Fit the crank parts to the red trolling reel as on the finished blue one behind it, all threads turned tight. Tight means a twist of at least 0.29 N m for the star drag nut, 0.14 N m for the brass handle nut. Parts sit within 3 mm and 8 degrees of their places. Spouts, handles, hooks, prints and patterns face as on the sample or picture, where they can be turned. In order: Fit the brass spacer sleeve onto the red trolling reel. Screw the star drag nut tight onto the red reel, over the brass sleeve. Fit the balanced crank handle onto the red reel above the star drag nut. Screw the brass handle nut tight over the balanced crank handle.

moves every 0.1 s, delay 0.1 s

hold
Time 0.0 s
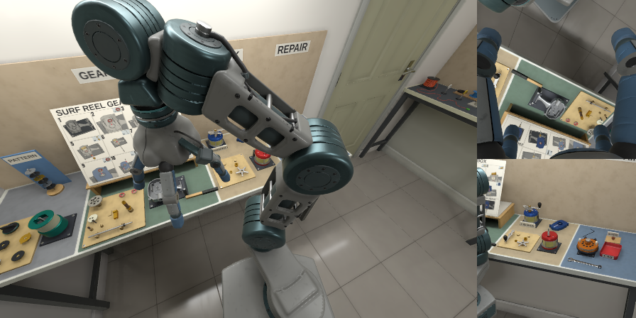C547 R470574307500600500401500489161t500407658i593500658m500593658r407500658e531548298

Ri503500499r497500499
Ri511500495r489500495
Ri518500490r482500490
Ri521500487r479500487
hold
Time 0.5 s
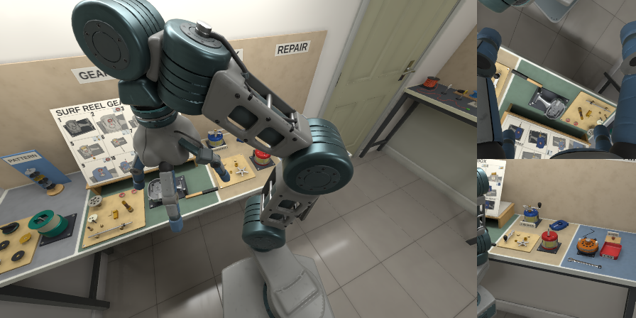C547 R470574307500600500401500489161t500407658i605500652m500593658r395500652e531548298

Ri513500491r487500491
Ri508500494r492500494
Ri507500494r493500494
Rt500501500i504500496m500499500r496500496
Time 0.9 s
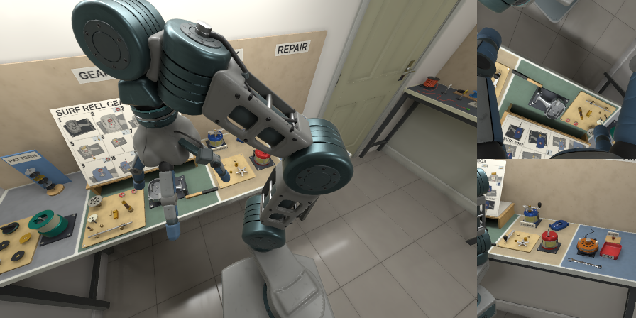C547 R470574307500600500401500489161t500407658i620500641m500593658r380500641e531548298

R500503506t500512500i503500497m500488500r497500497
R501509516500499500500
R502516528t500511500m500489500
R504522537500499500500t500510499m500490499
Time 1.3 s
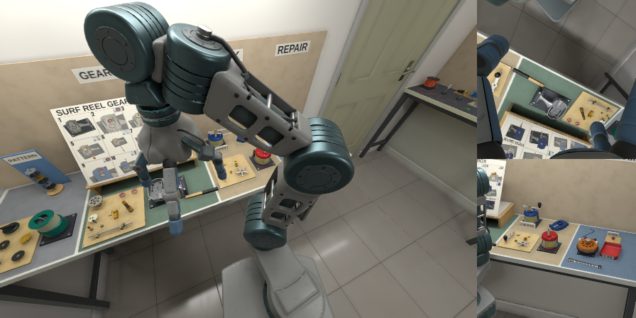C547 R471577311500600500401500488146t500418658i624500638m500583658r376500638e532547299

R505525541500498500500t500511500m500489500
R507525542t500511500m500489500
R508525543501498501500t500512500m500489500
R509526542t500511500m500489500
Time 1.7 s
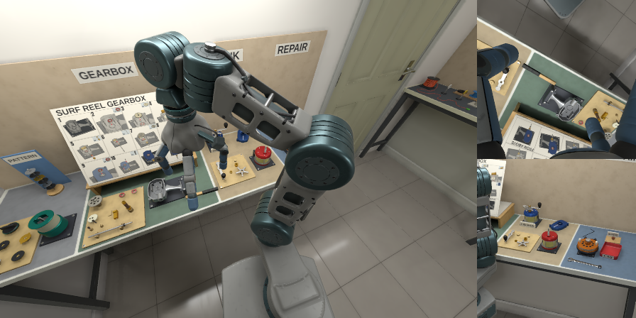C547 R473587328500600499401500486122t500430658i624500638m500571658r376500638e534547300

R511527542501498500500t500511500m500489500
R512527541t500512500m500489500
R515528538501498500500t500512500m500489500
R520529533t500512500m500489500
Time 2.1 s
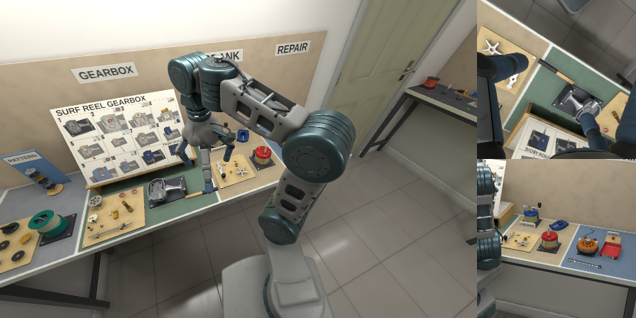C547 R478599346500600500401500483095t500445658i624500638m500559658r376500638e535546303

R520529533500498501500t500512500m500488500
R517528536t500507500m500488500
R513528539501498500500t500506500m500489500
R511527540t500504500m500494500
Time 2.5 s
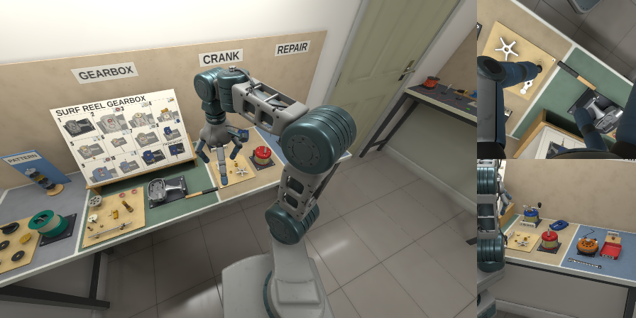C547 R485611361500600499402500481070t500457658i624500638m500546658r376500638e535547308

R510525538501498500500t500503499m500497499
R509524535t500508498i498500502m500490497r502500502
R507520529501499500500t500501500i501500500m500498500r499500500
R506514522
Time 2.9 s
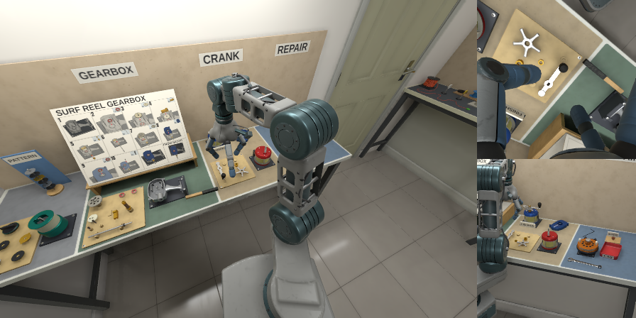C547 R490622376500600499402500478056t500463657i623500639m500538657r377500639e532548317

R503508513m500503501
R501503505t500498500
hold
hold
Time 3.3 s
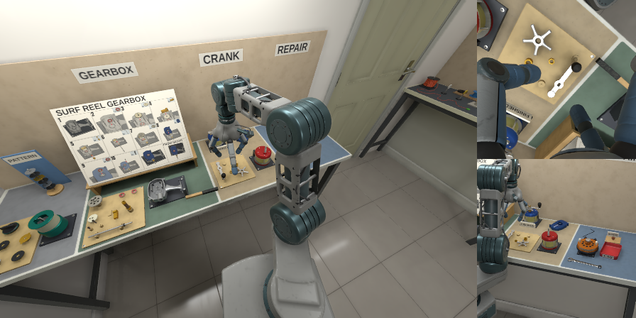C547 R491625381500600500402500478059t500461657i625500638m500539657r375500638e531550322

hold
R503509506t500507500m500493500
R507519513t500511500m500488500
R511529519t500511500m500488500
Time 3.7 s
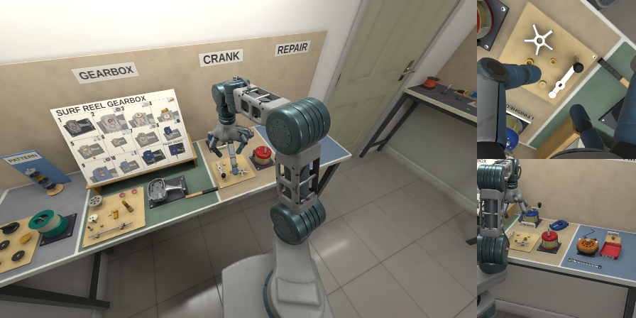C547 R492627383500600500402500478054t500464657i625500638m500537658r375500638e531550322

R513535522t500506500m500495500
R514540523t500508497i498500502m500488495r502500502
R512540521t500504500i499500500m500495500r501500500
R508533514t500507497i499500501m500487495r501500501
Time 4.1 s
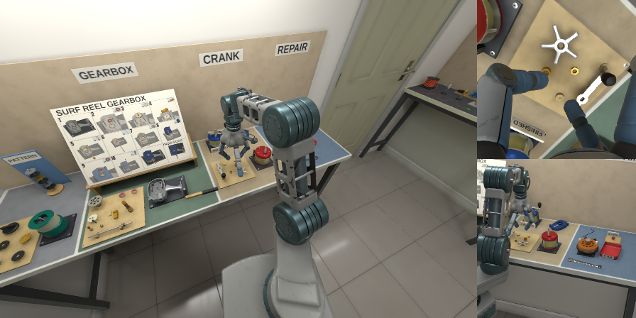C547 R497643391500600499402500478031t500475656i624500638m500525656r376500638e529553330

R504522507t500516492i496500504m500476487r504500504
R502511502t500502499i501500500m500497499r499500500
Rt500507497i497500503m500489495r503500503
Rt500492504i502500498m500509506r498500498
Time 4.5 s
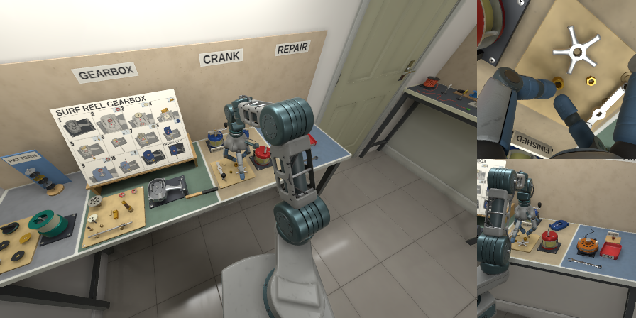C547 R499651394500600500402500478007t500484652i622500640m500510650r378500640e529556336

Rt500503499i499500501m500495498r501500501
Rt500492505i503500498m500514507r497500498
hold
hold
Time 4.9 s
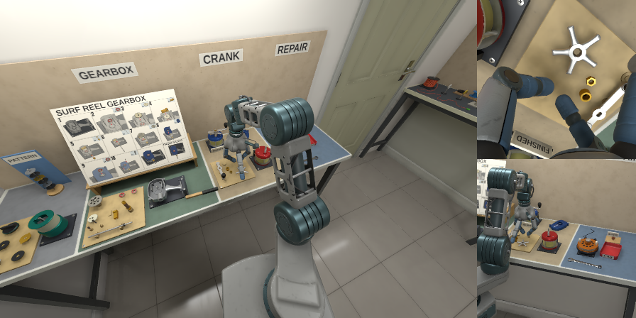C547 R499651394500600500402500478015t500481655i622500640m500514654r378500640e529556335

hold
hold
R499489500500493500500
R499476499500486500500
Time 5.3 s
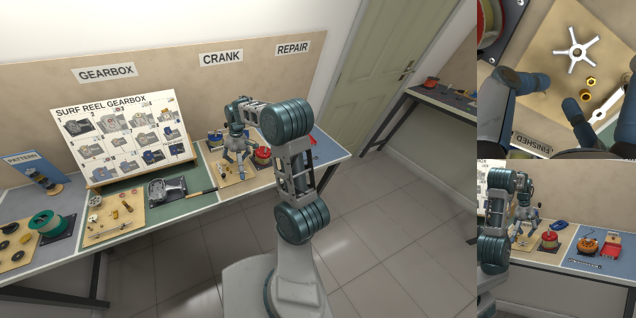C547 R499650394500600500403500477028t500476657i624500638m500523657r376500638e529556335

R496464497500480500500
R491461495500476500500
R482480490500474500500
R476506485500473500500
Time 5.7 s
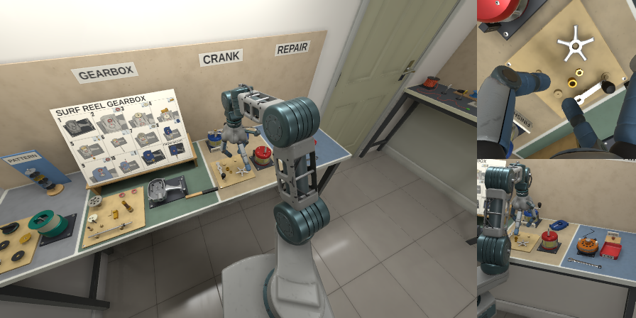C547 R496636393500600501414500448028t500476657i624500638m500523657r376500638e530554331

R479529487500473500500
R486539492500474500500
R494535496500480500500
R498524498500487500500
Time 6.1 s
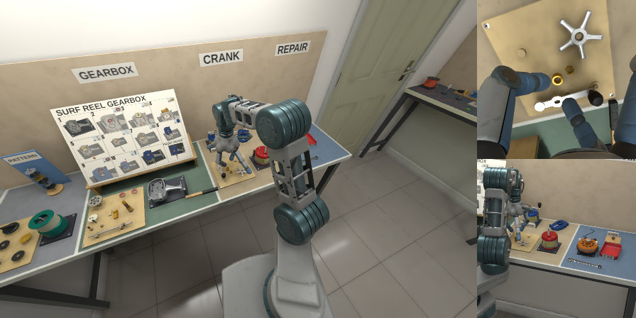C547 R488648388500600500440500420028t500476657i624500638m500523657r376500638e526555332

R500512499500494500500
R500504500500498500500
R500500500
hold
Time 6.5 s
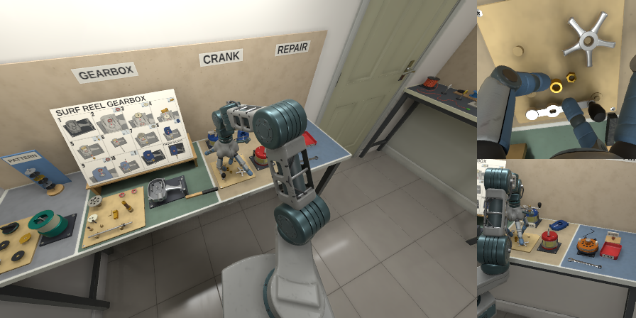C547 R488653388500600500447500415028t500476657i624500638m500523657r376500638e525557334

hold
R500504500
R500509500
R500511500
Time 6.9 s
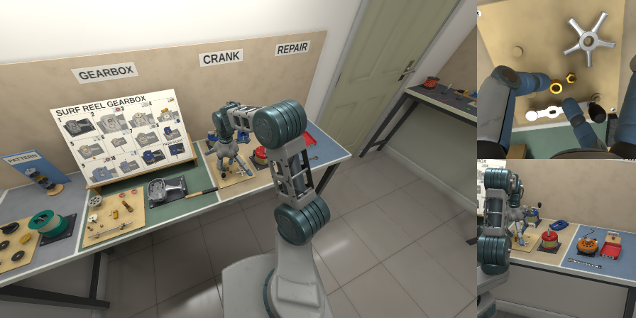C547 R488654388500600500447500415028t500476657i624500638m500523657r376500638e525557334

R500510500
hold
hold
hold
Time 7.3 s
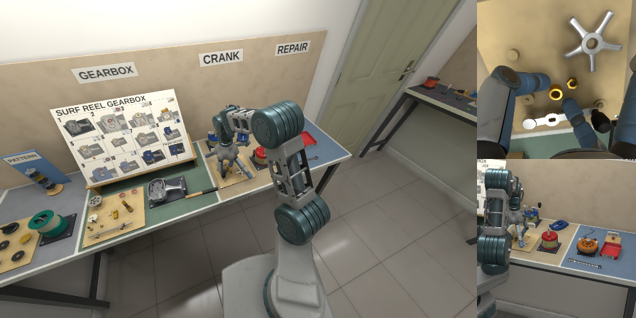C547 R488657388500600500447500415028t500476657i624500638m500523657r376500638e524558335

hold
Rt500505500m500495500
hold
Rt500505500m500495500
Rt500505500m500495500
Rt500505500m500495500
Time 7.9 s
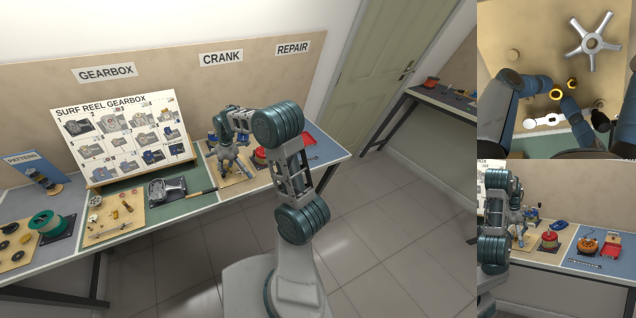C547 R488657388500600500447500415019t500481658i624500638m500519657r376500638e524558335

Rt500505500m500495500
Rt500502499m500496498
Rt500506496i498500502m500489494r502500502
Rt500510493i494500505m500482489r506500505
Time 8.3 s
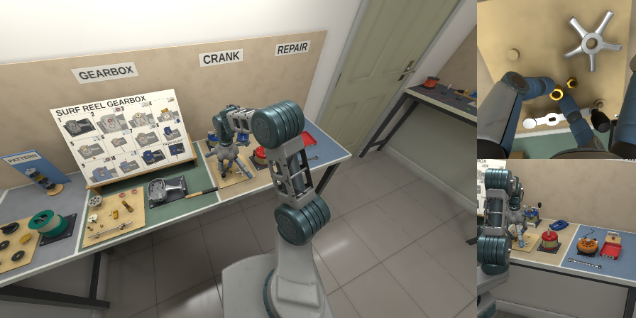C547 R488657388500600500447500415014t500484658i624500638m500517659r376500638e524558335

Rt500512493i493500506r507500506
Ri493500506m500482490r507500506
Ri493500505r507500505
R500498501t500511495i493500505r507500505
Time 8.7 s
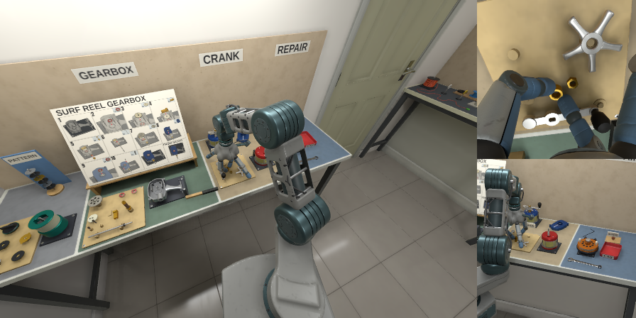C547 R488657388500600500447500415011t500485656i618500644m500515657r382500644e524558335

R500496501i493500505r507500505
R501493500i493500505r507500505
R505488501t500506497i493500505m500488493r507500505
R511480502
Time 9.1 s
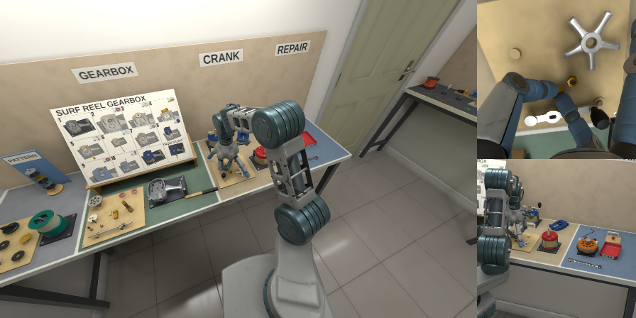C547 R488656388500600500447500415003t500490655i610500649m500511655r390500649e524557334

R521474505
R530471508t500506497i500500499m500487492r500500499
R535471509
R538473510i501500499r500500499
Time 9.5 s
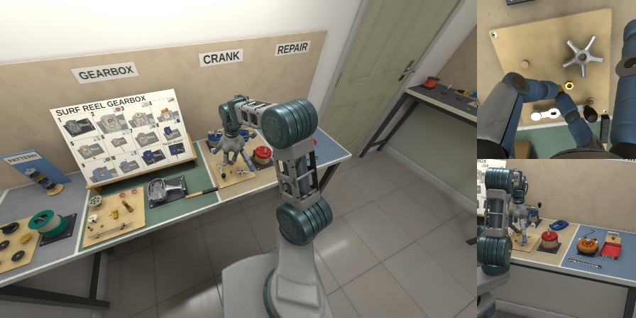C547 R496645390500600500447500415003t500490654i605500653m500512655r395500653e530555331

R538475510i495500503r505500503
R539477510i493500504r508500504
R540478510
R540479510i498500501r504500502
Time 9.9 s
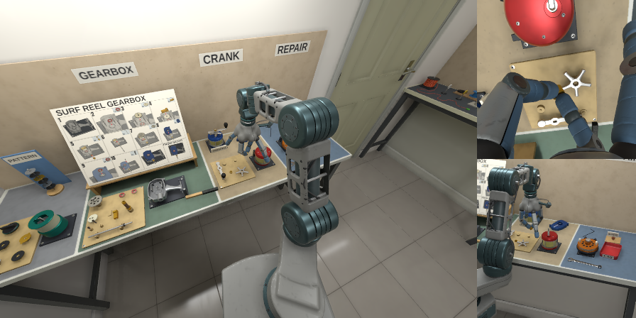C547 R512635394500600500447500415003t500490654i602500654m500512655r398500654e539552329

R538482510i499500500r502500501
R534486509
R526491506i498500501
R519496504
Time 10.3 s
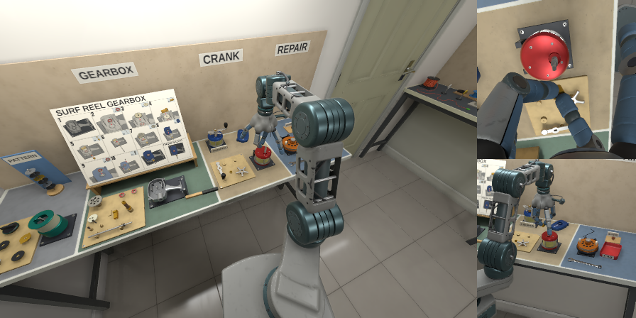C547 R528627398500600500447500415003t500490654i599500655m500512655r402500656e546552328

R510499503
hold
hold
hold
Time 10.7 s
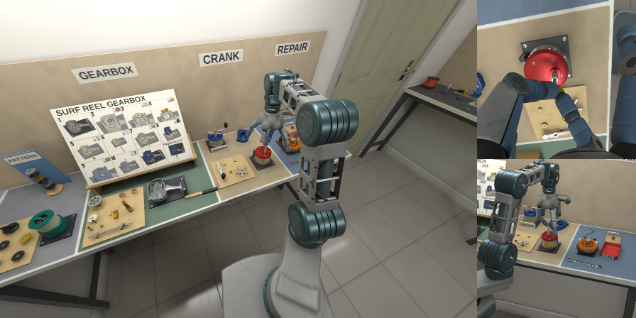C547 R534626399500600500447500415003t500490654i598500656m500512655r402500656e548552329

R490501498500506500500
R480503497500512500500
R469512497500519500500
R464522497500523500500
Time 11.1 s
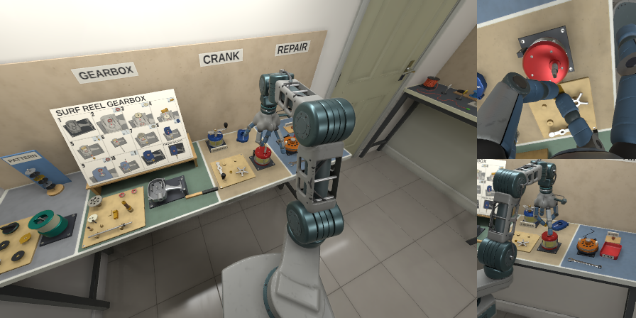C547 R528627398500600500437500422003t500490654i598500656m500512655r402500656e546552329

R462528496500525500500
R462530495500526500500
R463530495500526500500
R465531496500525500500e482507510
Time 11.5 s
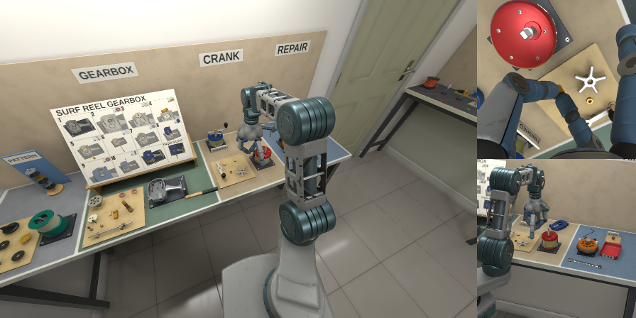C547 R512639397500600500413500450003t500490654i598500656m500512655r402500656e538553331

R468530497500524501500
R473527497501521501500
R480522497501516500500
R487518498500512500500
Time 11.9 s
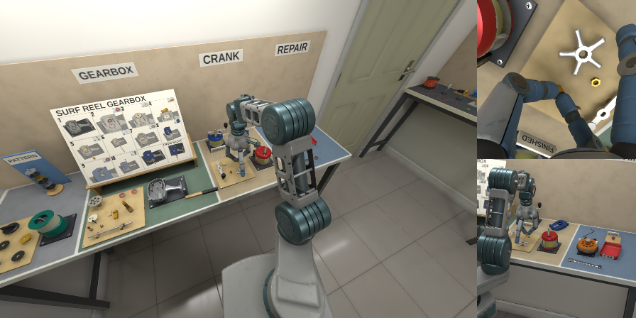C547 R499651395500600500402500481003t500490654i598500656m500512655r402500656e530556336

R495512500
R499507500500502501500
R500503500
R501502500
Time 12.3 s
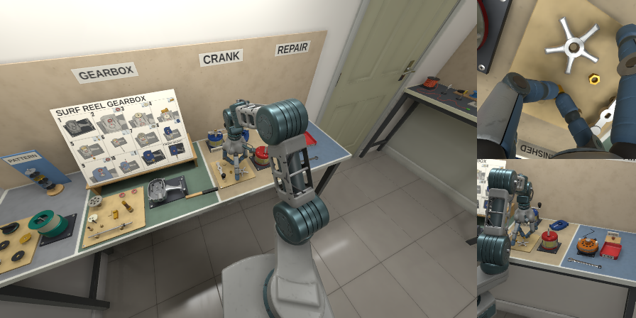C547 R497656395500600500401500489003t500490654i598500656m500512655r402500656e527558338

hold
hold
Rt500504498m500489494
Rt500501499m500496498
Rt500499500m500501500
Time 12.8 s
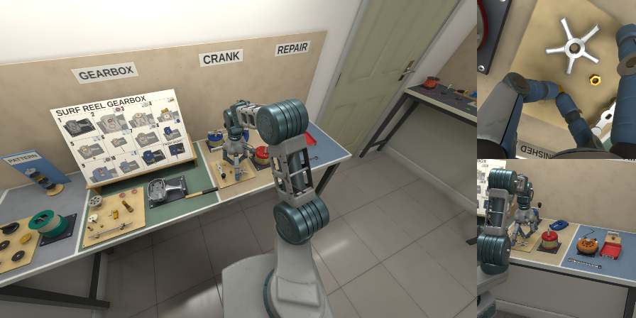C547 R497656395500600500401500489003t500490654i598500656m500512655r402500656e527558338

Rt500497500m500503500
R500501500t500495500m500505500
Rt500489502i513500493m500510501r487500493
Ri515500491m500512502r485500491
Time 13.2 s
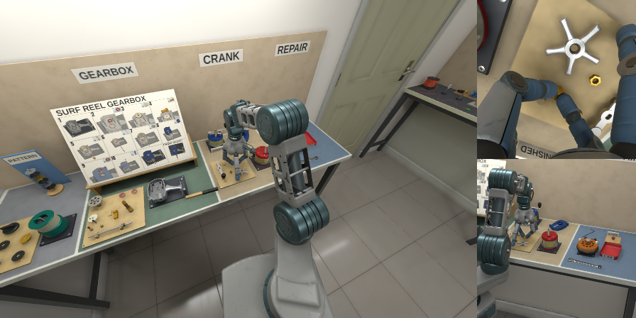C547 R497656395500600500401500489008t500488654i598500656m500514656r402500656e527558338

Rt500493502i515500491m500508501r482500488
Rt500497501i511500492m500503501r486500490
Rt500498501i511500491r489500492
R501500500r492500493
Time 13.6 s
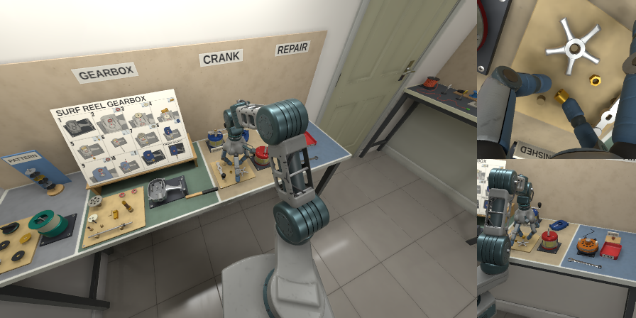C547 R497656395500600500401500489027t500478657i614500647m500524657r385500645e527558338

R503500499i507500494r495500496
R504500499
hold
Ri501500499
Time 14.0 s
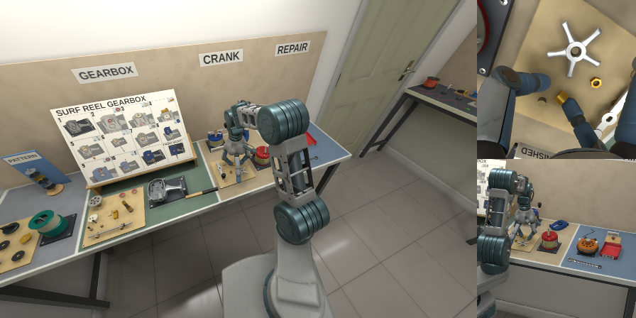C547 R498656395500600500401500489028t500477657i623500639m500524657r377500639e527558338

hold
hold
hold
hold
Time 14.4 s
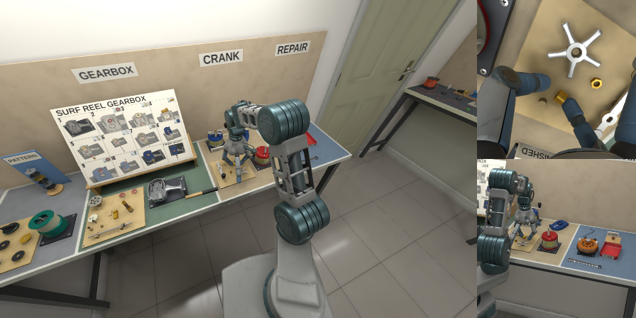C547 R498656395500600500401500489028t500477657i624500638m500524657r376500638e527558338

hold
hold
hold
R499499500t500494500m500506500
R497497500500501500500
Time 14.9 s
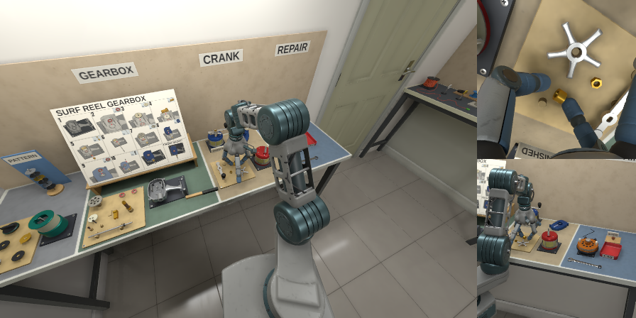C547 R498656395500600500401500489028t500477657i624500638m500524657r376500638e527558338

R496492501500505500500
R495488502500511500500t500498500
R492487504500517500500
R487488505500522500500
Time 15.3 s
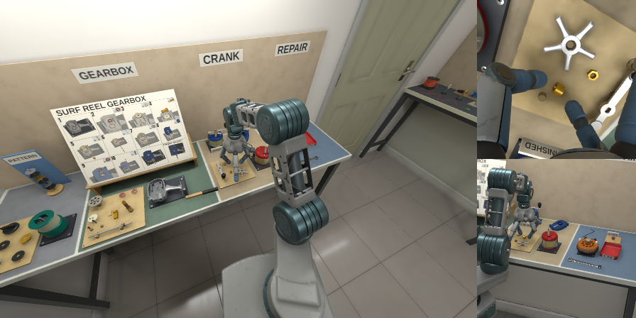C547 R497653395500600500400500497039t500471657i624500638m500529657r376500638e527557337

R483490505500524500500
R484492505500523500500
R489498504500518500500
R494504502500512500500
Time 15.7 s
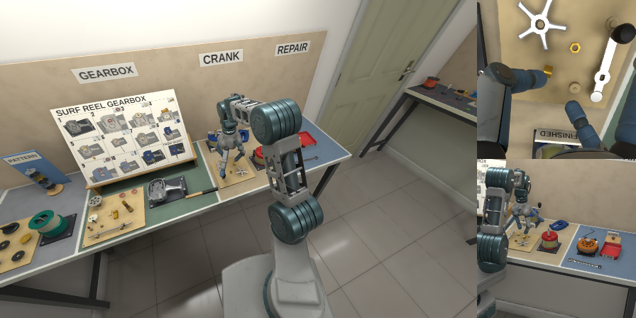C547 R491649397500600500405500530040t500471657i624500638m500530657r376500638e523558338

R498504501500506500500
hold
hold
R500504500
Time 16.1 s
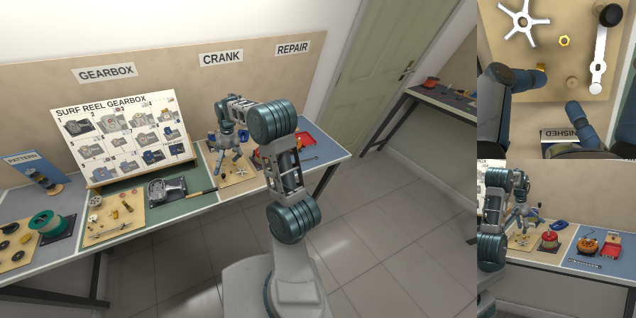C547 R489650398500600500409500541040t500471657i624500638m500530657r376500638e521559339

R500509500
R500509500
R500506500
R500503500
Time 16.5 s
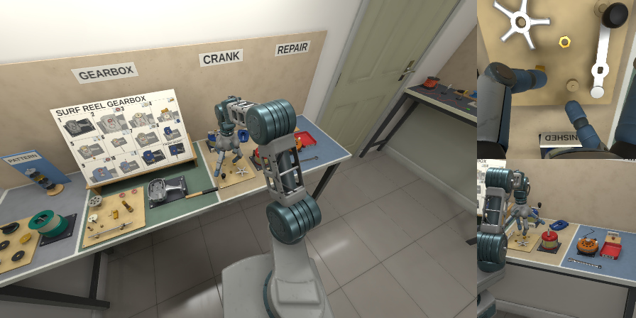C547 R489653398500600500408500540040t500471657i624500638m500530657r376500638e520559339

R500502500
R498501500
R497500499
R496500499t500499501
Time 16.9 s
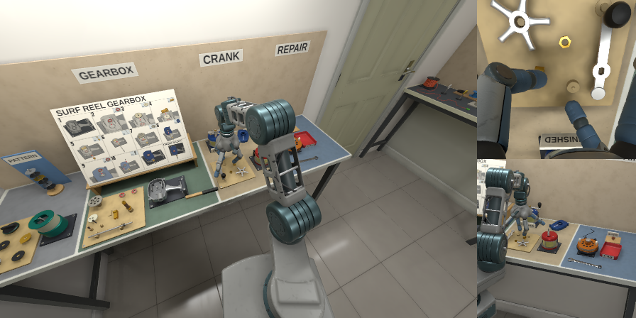C547 R489653398500600500408500540040t500471657i624500638m500530657r376500638e520559340

R496500499
R496501499
R496502499
R496502499
